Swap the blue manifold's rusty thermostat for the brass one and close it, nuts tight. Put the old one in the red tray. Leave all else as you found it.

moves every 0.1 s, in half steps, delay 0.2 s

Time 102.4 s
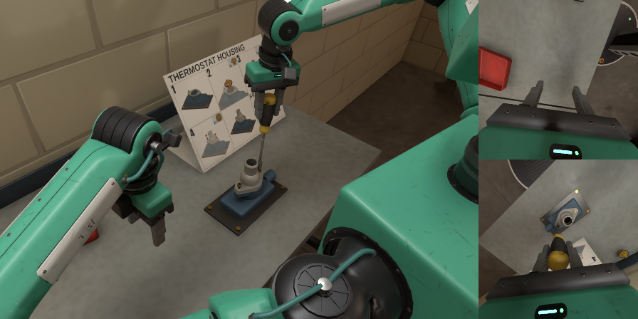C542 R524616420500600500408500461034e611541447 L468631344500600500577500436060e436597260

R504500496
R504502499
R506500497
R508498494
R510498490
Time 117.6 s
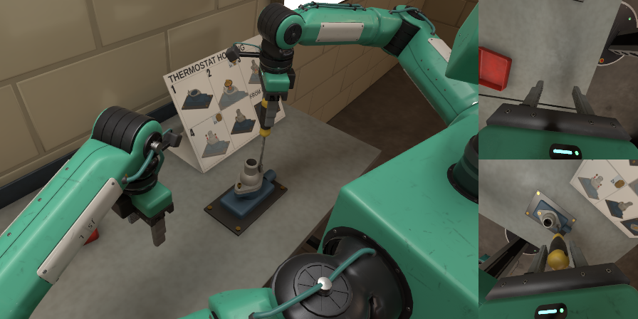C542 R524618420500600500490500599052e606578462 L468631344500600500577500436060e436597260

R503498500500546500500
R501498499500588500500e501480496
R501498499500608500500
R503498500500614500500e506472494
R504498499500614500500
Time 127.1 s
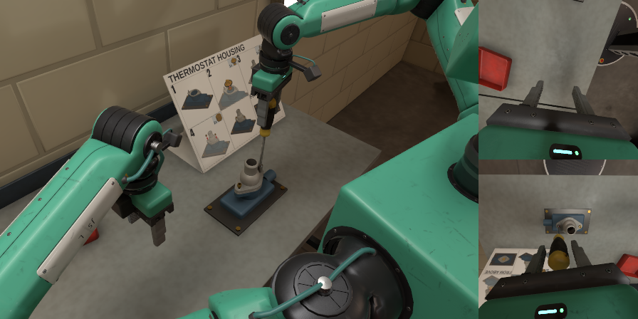C542 R524618420500600500434500425052e611547451 L468631344500600500577500436060e436597260

R503498500500612500500e498462473
R504498499499612501500
R504498499500612503500e496458467
R503498500501612501500
R503496500500612500500e491456460
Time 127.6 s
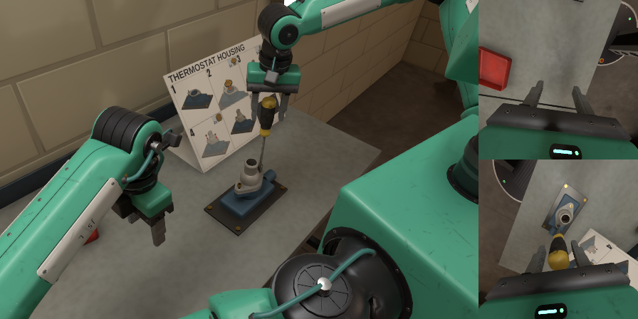C542 R524618419500600500402500518052e611537444 L468631344500600500577500436060e436597260

R503498500499604501500
R503498500499568501500
R503498500500526500500
hold
R503498500501500501460
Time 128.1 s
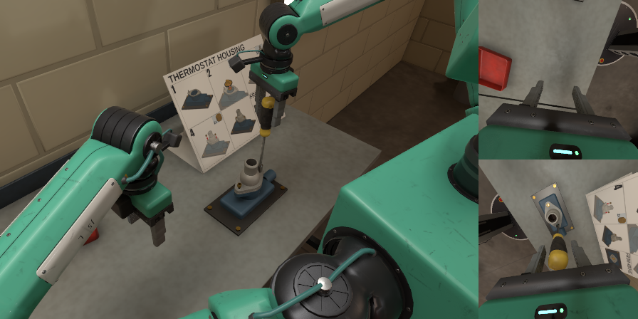C542 R524618419500600500445500584052e610529436 L468631344500600500577500436060e436597260

R504498499501498501460
R504498499500498500460
R504500499500500500468
R504500499500492500500
R504500499499454499500e499520518
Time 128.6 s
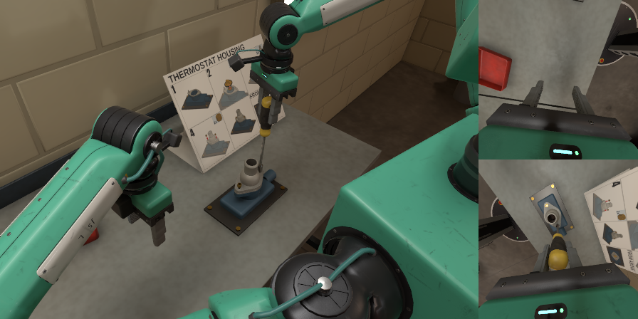C542 R524618420500600501446499584032e610529436 L468631344500600500577500436060e436597260

R503500500499412499500
R503500500499392499500e502546541
R504500499499388499500
R504500499499388499500e499546535
R504500499500388497500
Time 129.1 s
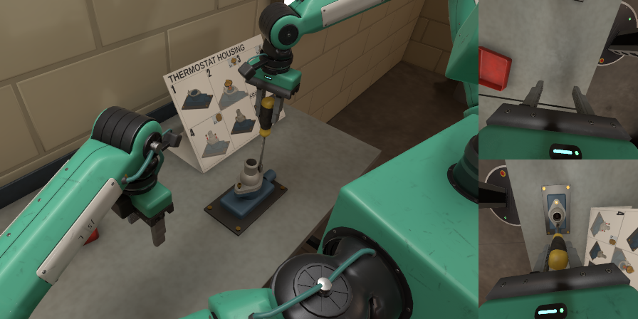C542 R524618420500600500406499535032e611537444 L468631344500600500577500436060e436597260

R504500499500388497500
R504500499500386497500e494542528
R504500499499386499500
R504500499501386499500e494538523
R504500499501388499500
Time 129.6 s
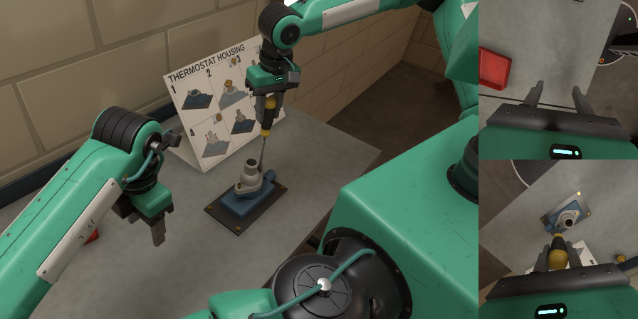C542 R524618420499600500422500437032e611548452 L468631344500600500577500436060e436597260

R503500500501388499500e492536517
R503500500500386497500
R503500500501386499500e492534514
R504500499500388500500
R504500499500388500500e493532513
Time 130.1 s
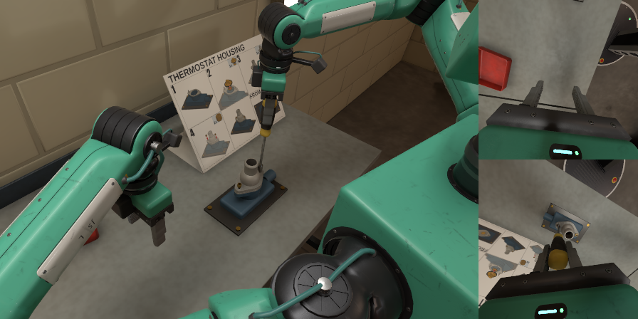C542 R524618419500600500515500401032e610558457 L468631344500600500577500436060e436597260

R503500500500386500500
R503500500501386499500e493530510
R503500500501386499500
R504500499501388499500e492530509
R504500499500388500500
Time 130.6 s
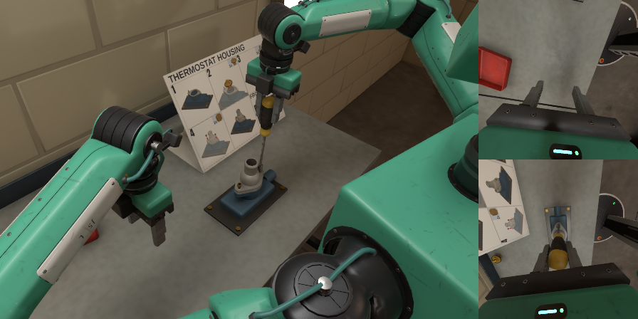C542 R524618420500600500593500462032e609566460 L468631344500600500577500436060e436597260

R504500499500386500500e492526506
R503500500500388497500
R503500500501388499500e490526504
R503500500501388499500
R506500500500386500500e493524504
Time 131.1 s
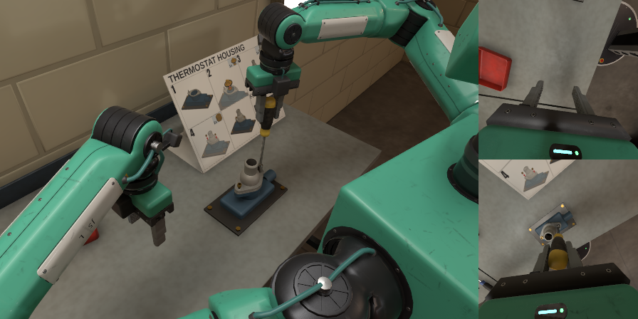C542 R524618419500600500580500560031e607573461 L468631344500600500577500436060e436597260

R504500501500386500500
R503500500501396499500
R503500500501434499500e492512500
R503500500501474499500
hold
